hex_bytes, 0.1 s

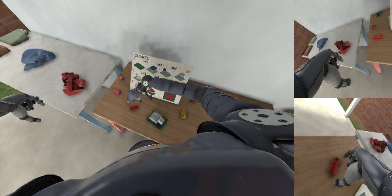R -92 649 330, 0 100 -1, -96 0 -29, 54, tips 15 0 125, 15 94 126, 6 43 74, -10 41 66, -21 39 60. L -454 388 157, -1 100 0, 29 0 -96, 40, tips 15 -9 124, 15 -84 126, 6 -43 74, -10 -40 66, -21 -39 59. Base. Head -17 60. Camera 706, 0 87 50, 100 0 0

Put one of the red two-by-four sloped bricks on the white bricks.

800806806800800800709800800800800800800800800800800800800800800800800800800800800800961800800800800800800800800800800800800800800800800800800800800
